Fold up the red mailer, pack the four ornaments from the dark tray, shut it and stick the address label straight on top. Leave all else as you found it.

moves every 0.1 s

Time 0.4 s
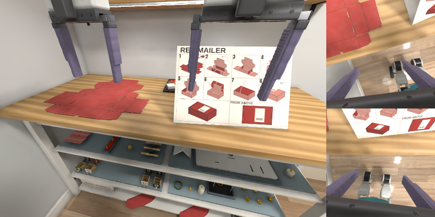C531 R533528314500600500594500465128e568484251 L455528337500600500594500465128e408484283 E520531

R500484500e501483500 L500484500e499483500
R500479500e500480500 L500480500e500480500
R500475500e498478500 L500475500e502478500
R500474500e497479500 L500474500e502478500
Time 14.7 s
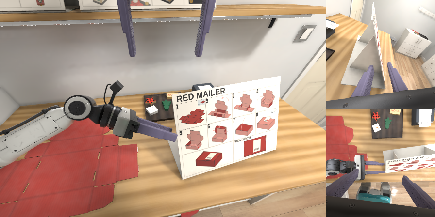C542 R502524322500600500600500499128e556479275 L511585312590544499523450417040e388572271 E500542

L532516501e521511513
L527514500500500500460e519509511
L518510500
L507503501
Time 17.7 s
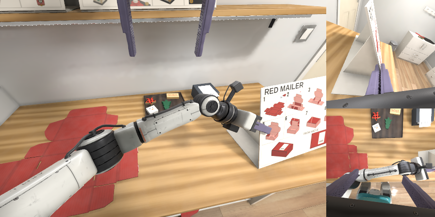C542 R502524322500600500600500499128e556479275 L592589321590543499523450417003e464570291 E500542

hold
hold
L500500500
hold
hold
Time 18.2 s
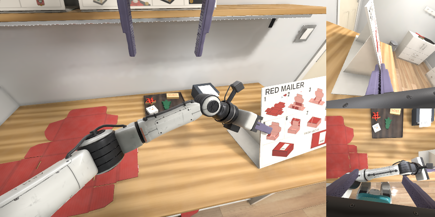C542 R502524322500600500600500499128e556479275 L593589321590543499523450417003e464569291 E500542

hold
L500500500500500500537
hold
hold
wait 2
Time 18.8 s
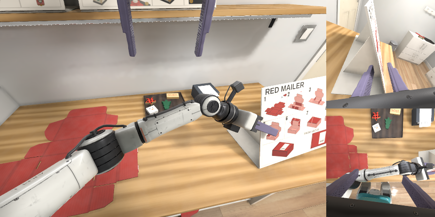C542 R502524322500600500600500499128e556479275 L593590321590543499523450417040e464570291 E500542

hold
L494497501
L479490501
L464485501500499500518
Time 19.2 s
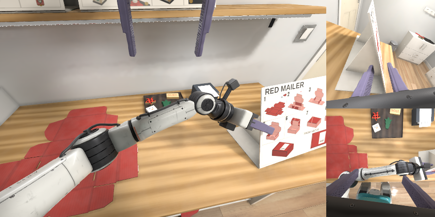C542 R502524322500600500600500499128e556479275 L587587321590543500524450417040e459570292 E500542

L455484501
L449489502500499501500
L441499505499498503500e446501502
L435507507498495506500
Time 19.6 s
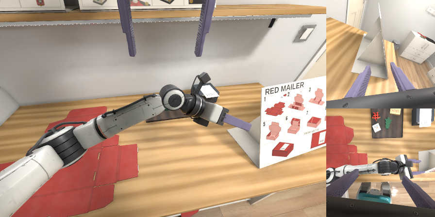C542 R502524322500600500600500499128e556479275 L563584323589546503529451418058e438571295 E500542

L433511508498494508500
L434513508498493509500
L433514509498492509500
L433513509497491510500
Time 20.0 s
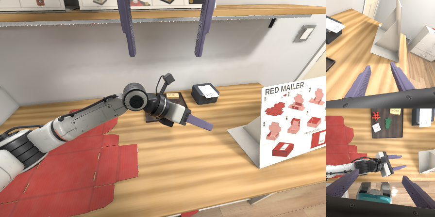C542 R502524322500600500600500499128e556479275 L538588326582556511542453423058e415570291 E500542

L432512510496490511500e455485486
L432512511496490512500
L431512512496489514500
L431510512496488515500
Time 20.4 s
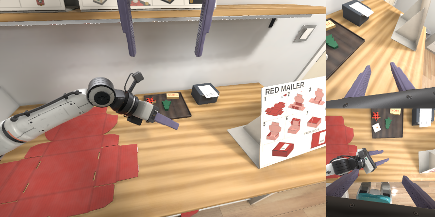C542 R502524322500600500600500499128e557479275 L505594332566572521564460435058e397563284 E500542

L430510512495488515500
L430510511494489515500
L429509511494489515500e478481486
L429508511494489516500e482481488
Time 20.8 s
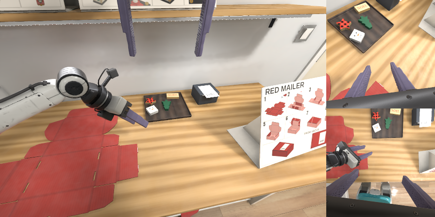C542 R502524322500600500600500499128e556479275 L478597337548584525580470448058e386556277 E500542

L429508510493489516500e486484490
L429507510493489516500e489485492
L430506511494490516500
L441505509495492514500
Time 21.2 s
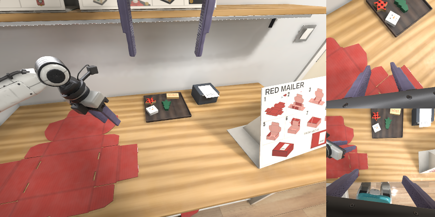C542 R502524322500600500600500499128e556479275 L444601342521595522593488466058e380550273 E500542

L468503504497495508500
L491501501
hold
hold
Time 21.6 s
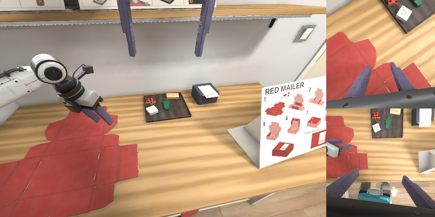C542 R502524322500600500600500499128e556479275 L439601342516597521594491468058e379549273 E500542

hold
hold
B499500506
B498500519
B496500534
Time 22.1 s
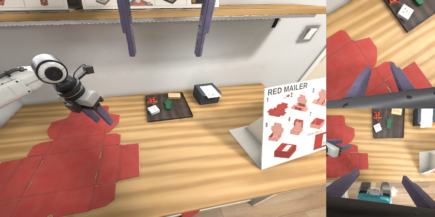C542 R502524322500600500600500499128e555479276 L439601342516597520594492468058e379549271 E500542

R498500499 L498500499 B494500547
R498500499 L498500499 B492500558
B491499566
B490499570
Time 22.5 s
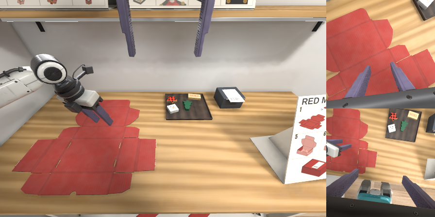C542 R501524322500600500600500499128e555479276 L439601342516597521594492468058e378549269 E500542

R500500500 B491499570
B491500567
B492500561
B494500551
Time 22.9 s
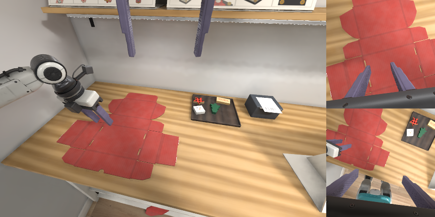C542 R501525322500600500600500499128e556479275 L439601342516597521594491468058e379549273 E500542

B495499538
B497500523
R502500501 B499500509
L501500501
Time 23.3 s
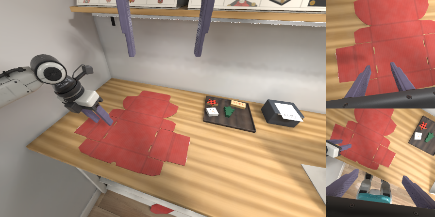C542 R501524322500600500600500499128e556479276 L439601342516597521594491468058e379549273 E500542

hold
hold
R500500499
hold
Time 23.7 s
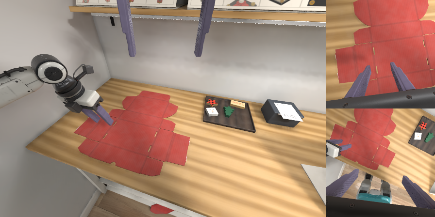C542 R502525322500600500600500499128e556479275 L439601343516597521594491468058e380549273 E500542

hold
R501504502500500500460 L500499502
R503523510500503501460 L498495513
R505545519500506502460 L497490526500500499500
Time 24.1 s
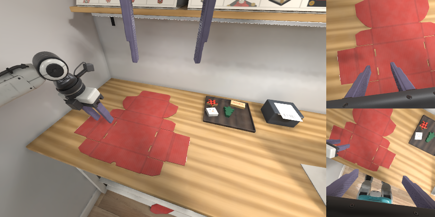C542 R503531325499600500600501496128e558481277 L439600347516597520594491468058e381549275 E500542

R506556524500507502500e515515515 L496488532
R506556525500507502460e511516515 L496488532
R506554523501507502460e510519516 L495489531500499500500
R506554523501507502474e509521516 L494490532
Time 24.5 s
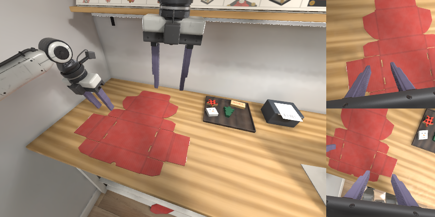C542 R505556335497600501599504486058e564488284 L437595360517597520594490469058e388546282 E500542

R506555524501507502500e506522516 L494494532
R506555524501506502500e504524516 L493499530
R506555524501506502500e502526516 L492505528
R506554524501506502500 L491511526501501501500
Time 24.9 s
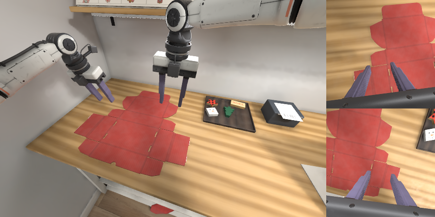C542 R508580345494600502597506476058e565499291 L434595373517597519594490469058e397544289 E500542

R506555523501506502500e503536517 L493519520
R506556521501505502500e502538516 L496526512501500501500
R504557515e498534512 L498531506
R502554508501501501500 L499530502501500501500
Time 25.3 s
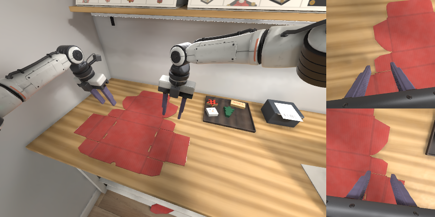C542 R510605353492600502595508471058e565515298 L432607378516597520594491468058e402547292 E500542

R500534504501501500500 L499519500
R500511502 L500506500
L500500500
R500499499
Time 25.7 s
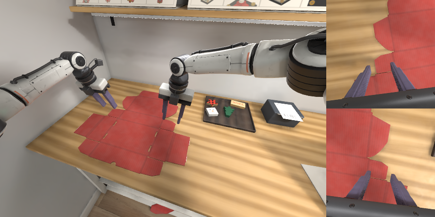C542 R510611354492600503595509470058e564520299 L432610378516597520594492468058e402550292 E500542

R500502499500499500500 L501503500
R499517497500492500500 L502517499
R498531495500487500500 L503531499
R497528497500490500500 L502528499
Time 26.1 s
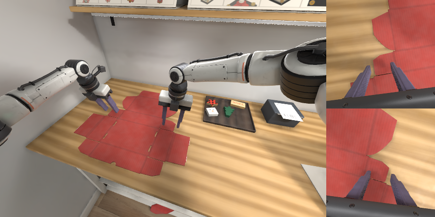C542 R510619352492600502598508482058e564524300 L433619377516597520594492468058e403553291 E500542

R497515500 L502515499
R496505501 L504504498
R494501501 L506501498
R494501502 L505500499
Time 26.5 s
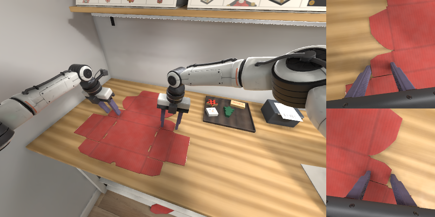C542 R508621353492600502598508483058e562527301 L435621377515597520594492468058e403555291 E500542

R495501502 L504501499
R499500502500499501500e498499500 L504500497499499500500
R503500502500498501500 L507500495498498500500
R508500502500496501500 L511500491496496500500
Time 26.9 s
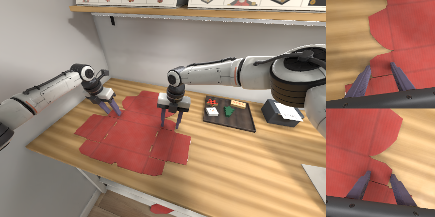C542 R509621353492600501599508485059e561527301 L436621375514597519595492471058e403555291 E500542

R514500503500494501500 L515500488494495500500e505496503
R518500503500492501500 L519500484493493501500
R520500503500491501500 L521501481492492501500
R521501503500491501500 L522501479492492500500
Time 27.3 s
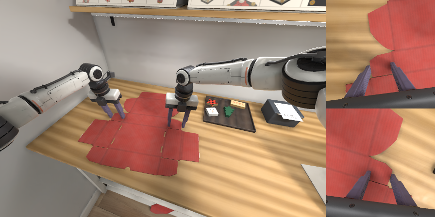C542 R517621355492600500600508497058e567528300 L442621368509599511598493482059e405554292 E500542

R520501503500491501500 L522500480492492500500
R518501502500492501500 L521501482492492499500
R515501502500493501500 L519501484493494499500
R511501502500494500500 L514500486495503499500
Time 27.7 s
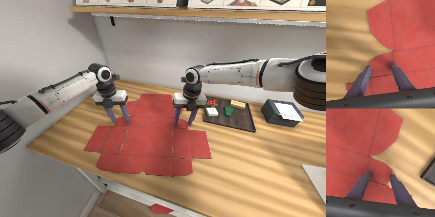C542 R525621356492600499599508508058e573528300 L449622361507600502599493492058e408555294 E500542

R506501501 L510500489497511499500
R502501500e501497499 L506500493498509498500
R500500500500499501500 L505500497499504498500
hold
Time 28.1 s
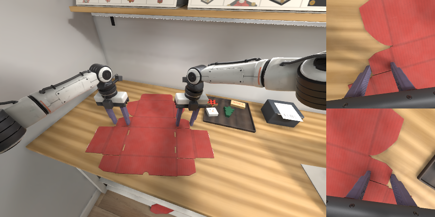C542 R527621356492600499599508510058e574528300 L450622359508600499598492483058e408555294 E500542

hold
hold
R500500501507501501500 L504499503506502498500
R500500501513501502500 L505499505513502497500
R500499501516500502500e526489492 L505498503515502496500
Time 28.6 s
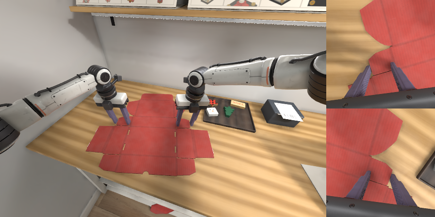C542 R527621356491599509599508509058e578524298 L450621360509599508598493481058e404556291 E500542

R499499500514501502500e523496493 L504498501514500496500
R498499501508507502500 L503500501509494498500
R498500503502513502500e500501500 L502501503503487499500e497500498
R499500504500515502500 L501501504500484498500
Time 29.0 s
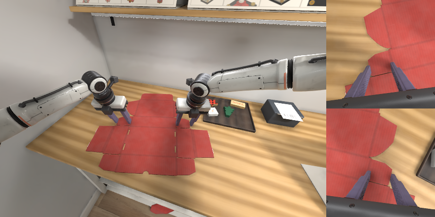C542 R527621357492597524600508500058e583522296 L451620361510597523599492489058e397557287 E500542

R500499503500514503500 L500500503499486497500
R499494501499506505500 L501495501498494494500
R498489500497499508500 L502489499497501491500
R498485499495495510500 L502485499495504490500
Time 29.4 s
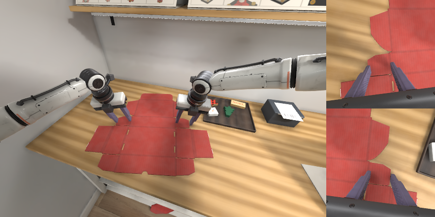C542 R526618357487597523598516490058e586523295 L452618361516596521599484500058e396557286 E500542

R496484499493494512500 L504484499492505489500
R490482500490494513500 L511482500489506488500
R484482501489495513493 L516482500488506489493
R478486501491496511500 L522485499490505491500
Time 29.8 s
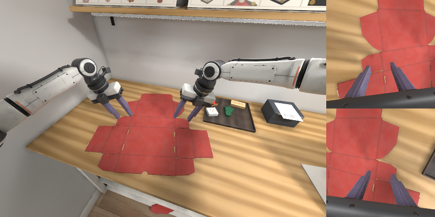C542 R522610357468594508594533495058e589528295 L456610361533594505594467495058e401555290 E500542

R475492500494497508487 L525491498493503493487
R474498501497498505500 L525498498497501495500
R475504501499500504490e485503505 L524504499499500496500
R476509501e484503505 L524509499
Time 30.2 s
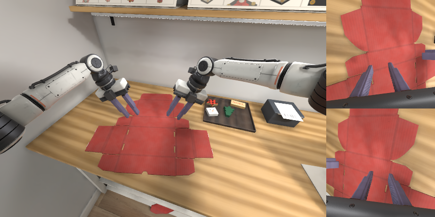C542 R511609357459591501591541495044e583532298 L467609360541591497591459495045e408555293 E500542

R478512502501500501500e485507504 L522512500500500499500
R481517501 L519517500
R485517501 L515518500
R491512500 L508512499
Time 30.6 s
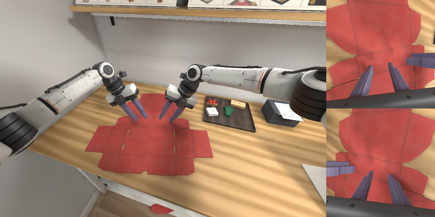C542 R502615358458591502591542495044e576536300 L475615360542591497591458495045e413559294 E500542

R500502500500500499506 L500502499501500500505
R513487496500500495500 L487488497501500504500e490489499
R525477490500500491514 L475478492500500509513
R532483474500500488500 L466482476500500512500
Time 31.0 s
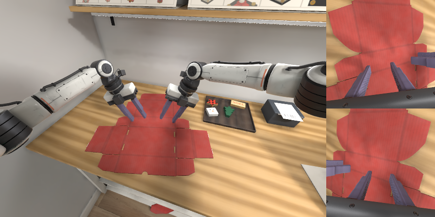C542 R507612356464593502593536495059e579531299 L470612358536593498593464495058e409555294 E500542

R534496456499500487500 L463496459500500513500
R528503445499500489500e527472486 L467504448500500511500
R521506440499500491500e523473485 L474506443500500509500
R517508438499500493500e519479486 L477508440500500507500
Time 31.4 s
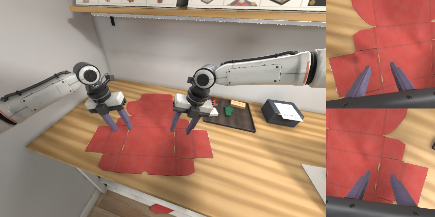C542 R519612334480598502598520495058e590519293 L456612337520598500598480495058e392555283 E500542

R517508438499500493500e517483487 L478508440499500507500
R517508438498500493500e511484489 L478508439498500507500
R516507442498500493500 L479507444499500506500
R510504464 L487505465
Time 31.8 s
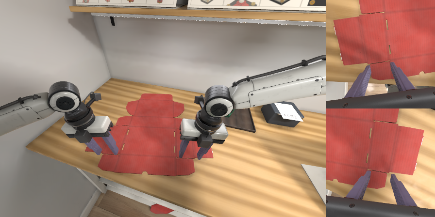C542 R526615308490599501599510495058e596511288 L446615312510600501599490495058e378554269 E500542

R503502488 L496502487498501501500
hold
R500501500
R499501499500498500500 L499502500500501500500
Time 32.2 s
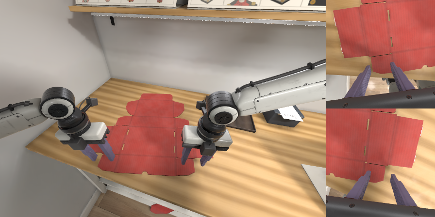C542 R527615305491600500599509494058e596511287 L445615309509600499599491495058e377554267 E500542

R495509498500492500500 L497510500500508500500
R491517498500488500500 L496518501500514500500
R492516499500491500500 L498517501500511500500
R496511500 L501511500
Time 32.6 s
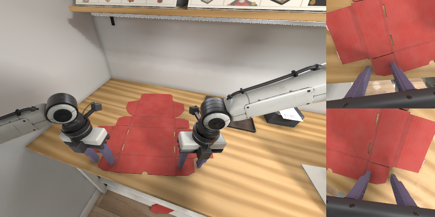C542 R524620304491600499599509507058e593515290 L444621309509600498598491481058e377556267 E500542

R496505499 L505505499
R495502500 L507502499
R493502500 L508502499
R493502500 L507502500
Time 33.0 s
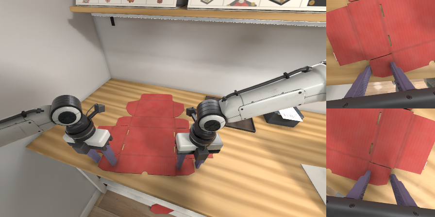C542 R523621304493600500599507508059e591515292 L446622309507600499598492480058e378557268 E500542

hold
hold
R496500500506500502500e502500499 L503500500506500497500
R496498500513500503500e506499497 L503498500513501496500
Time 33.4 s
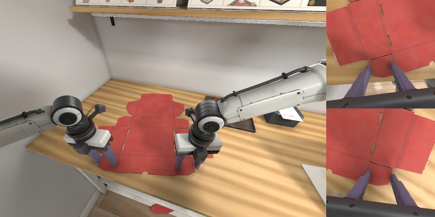C542 R523622304493600501599507507059e590515292 L446622309507600499598493480058e377557267 E500542

R496498500516500504500e506499497 L503498500516501495500
R496498500514501503500 L504498500514499495500
R496498502509506502500 L505498501509494497500
R495499504503512502500 L505499502503488498500
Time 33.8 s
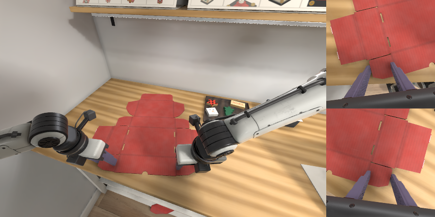C542 R522621304492597523600507505059e591515292 L446621310511597522598493483059e372556260 E500542

R496499504500515503500 L504499503500485498500
R497498503500514504500 L504498503499486496500
R497493501499506507500 L503493501498494493500
R496487500498498510500 L504488499497501491500
